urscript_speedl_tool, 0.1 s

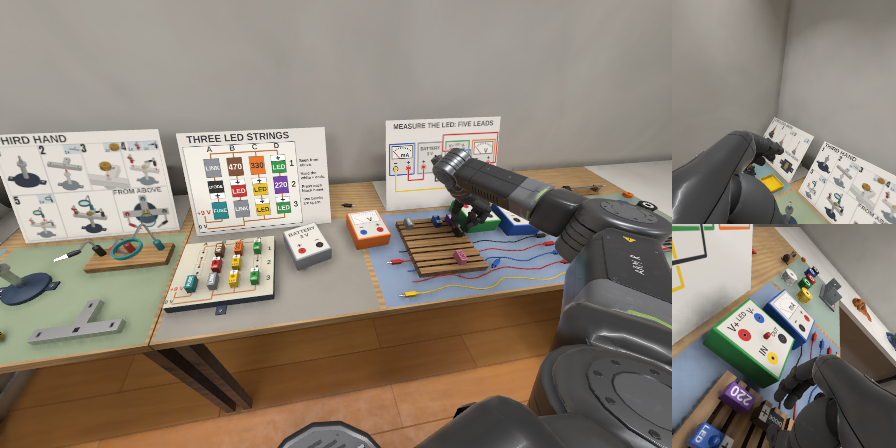R 397 496 541, 1 100 -9, 99 0 15, 25, tips 15 27 124, 23 67 125, 6 67 125, -10 40 66, -21 39 60. L -510 120 129, -13 60 79, 93 35 -11, 96, tips 15 12 123, 21 -106 124, 4 -106 125, -13 -107 122, -28 -104 102. Base. Head -25 40. Camera 561, 2 69 73, 100 -3 0

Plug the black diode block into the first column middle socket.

speedl(in_tool([0.002, 0.006, 0.038, 0.00, 0.00, 0.00]), a=5) # right
rq_move(189) # right
set_thumb([0.000, 0.000, 0.000]) # right
set_index([0.000, 0.000, 0.000]) # right
set_middle([0.000, 0.000, 0.000]) # right
set_ring([0.000, 0.000, 0.000]) # right
set_little([0.000, 0.000, 0.000]) # right
speedl(in_tool([0.000, 0.000, 0.000, 0.00, 0.00, 0.00]), a=5) # left
rq_move(0) # left
set_thumb([0.000, 0.000, 0.000]) # left
set_index([0.000, 0.000, 0.000]) # left
set_middle([0.000, 0.000, 0.000]) # left
set_ring([0.000, 0.000, 0.000]) # left
set_little([0.000, 0.000, 0.000]) # left
set_base([0.000, 0.000, 0.00])
set_head([0.00, 0.00])
